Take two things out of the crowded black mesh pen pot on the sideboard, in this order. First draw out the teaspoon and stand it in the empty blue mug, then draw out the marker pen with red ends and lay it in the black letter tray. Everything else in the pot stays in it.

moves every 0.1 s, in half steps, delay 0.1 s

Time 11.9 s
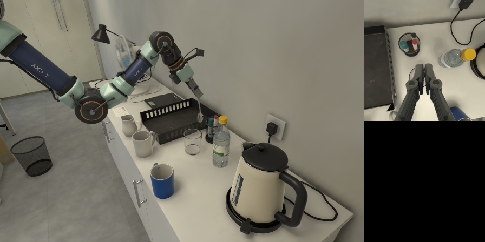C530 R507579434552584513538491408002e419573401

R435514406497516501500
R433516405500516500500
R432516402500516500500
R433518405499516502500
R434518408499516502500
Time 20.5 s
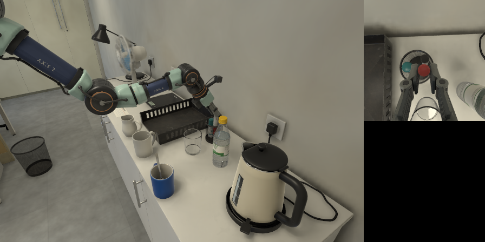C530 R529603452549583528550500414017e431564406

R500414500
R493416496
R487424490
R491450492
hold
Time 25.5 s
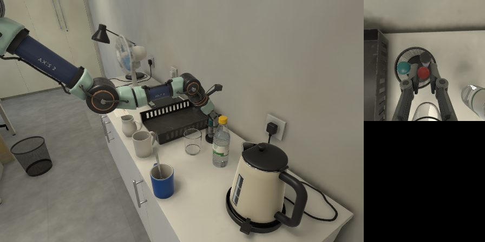C530 R530616453548583529551500414016e431563406

hold
hold
hold
R499488502
R499474502
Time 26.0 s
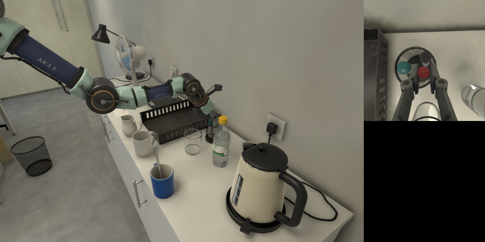C530 R530615453548583529551500414015e431563406

R499456502
R499444502
R501430503
R501420503
R502414501
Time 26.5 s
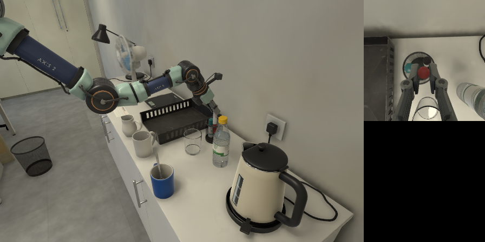C530 R529600453548583529551500414015e432563407

R500416500
R494416494
R490422489
R488442488
R489462491
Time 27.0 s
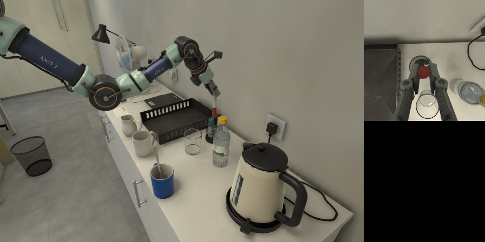C530 R528580452548583529551500414015e434561407

R493482496
hold
hold
hold
R494500506496492495500
R487502513490482489500
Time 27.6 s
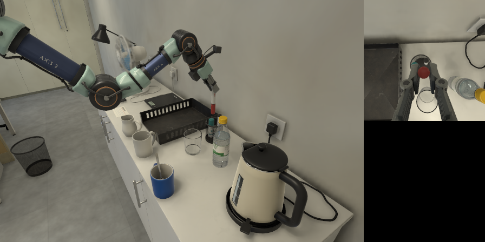C530 R527578451548583529552500414015e434561407

R473504526480466483500
R463508536470452476500
R455510545463440471500
R454514547460436469500
R454516547459434467500
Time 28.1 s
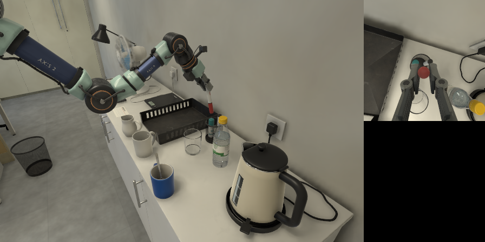C530 R518580459553580529577470443015e426566410

R455520545459434467500
R457526542458436466500
R458530543455436466500
R463532539458440468500
R466534534460444469500
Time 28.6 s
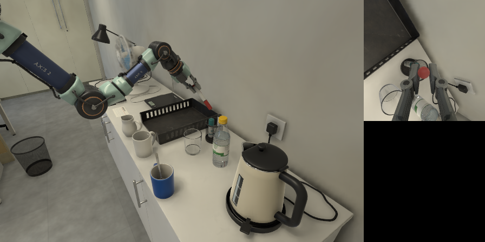C530 R507586471558575532577437508015e415572411

R473532526469454475500
R478528522472462477500
R480532523469460475500
R475542527462452470500
R470552527455444466500
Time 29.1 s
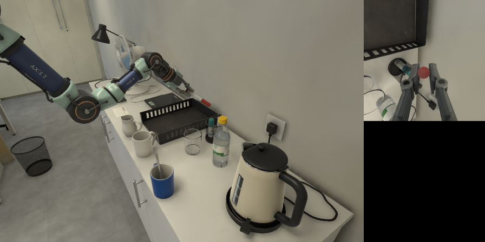C530 R501594477562571534548431555015e408575410

R470552527453442465500
R474556524451442464500
R477558523451442462500
R479560520451444462500
R482562519451446462500
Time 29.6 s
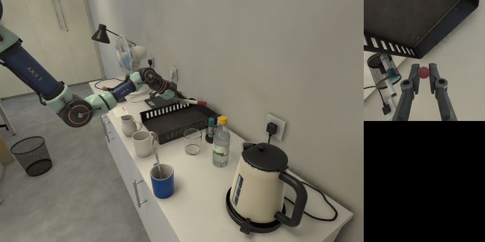C530 R494609484566565537491458590015e402578408

R484572516452448463500
R485584514456452465500
R490590508469468477500
R494588506484484488500
R499570502
